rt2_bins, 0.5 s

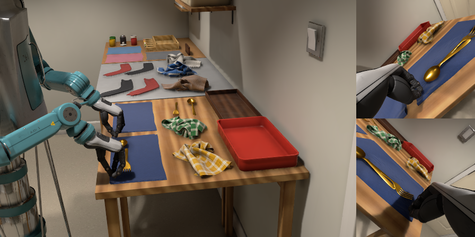R 337 -155 30, 3 0 -100, 100 -6 3, 0, tips 13 41 124, 22 48 125, 3 50 126. L 354 133 31, 4 0 -100, -100 6 -4, 0, tips 14 -44 122, 23 -51 125, 3 -51 125. Base. Camera 347 -1220 603, 17 92 -37, 98 -19 -3

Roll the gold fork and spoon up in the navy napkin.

0 132 127 127 128 133 128 255 127 122 128 128 135 129 129 133 128 132 128 126 128 133 128 253 128 135 129 128 122 129 127 123 128 128 128 128
